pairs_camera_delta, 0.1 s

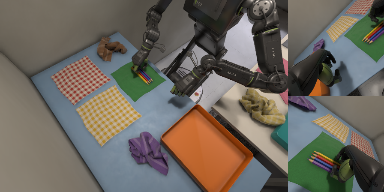R -18 -157 977, 2 55 83, -76 55 -35, 9, tips 18 30 107, 18 64 108, 6 43 74, -10 40 66, -21 39 59. L 188 -25 871, -5 46 89, 84 -46 29, 12, tips 18 -28 107, 18 -66 108, 6 -44 74, -10 -40 66, -22 -40 59. Base. Camera 830, 5 -46 -88

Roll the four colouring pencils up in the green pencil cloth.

R: position x=-1 y=-14 z=-9 rotation rx=+0.0 ry=+0.1 rz=+0.0 grip=-1 thumb thumb_x=+0 thumb_y=+0 thumb_z=+0 index index_x=+0 index_y=+0 index_z=+0 middle middle_x=+0 middle_y=+0 middle_z=+0 ring ring_x=+0 ring_y=+0 ring_z=+0 little little_x=+0 little_y=+0 little_z=+0 | L: position x=-5 y=-7 z=+4 grip=+1 thumb thumb_x=+0 thumb_y=+0 thumb_z=+0 index index_x=+0 index_y=+0 index_z=+0 middle middle_x=+0 middle_y=+0 middle_z=+0 ring ring_x=+0 ring_y=+0 ring_z=+0 little little_x=+0 little_y=+0 little_z=-1 | base forward=+0 left=+0 turn_left=+0.0
